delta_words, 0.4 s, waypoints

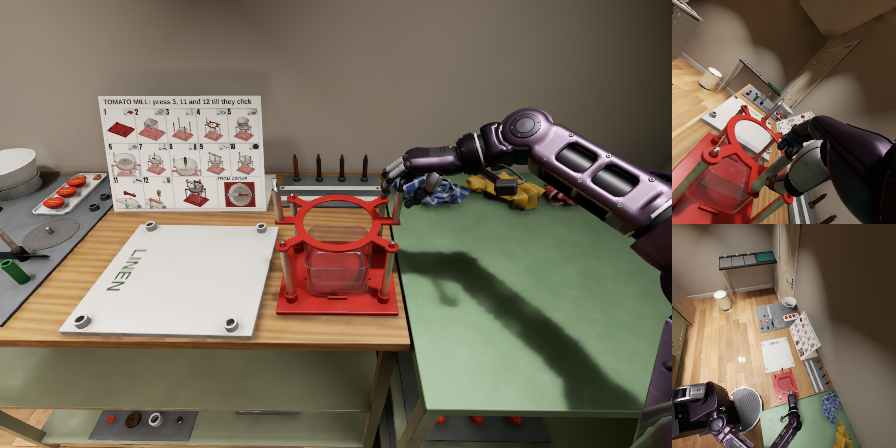R 109 313 431, -40 91 9, -89 -41 19, 31, tips 13 19 105, 19 64 105, 6 61 106, -9 34 55, -18 33 47. Base. Head -14 41. Camera 531, 0 66 75, 100 0 0

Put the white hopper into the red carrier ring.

R up 67 tipaway 0 open 3t500497500i501499500m500502500r500500501l500500501 B500500500
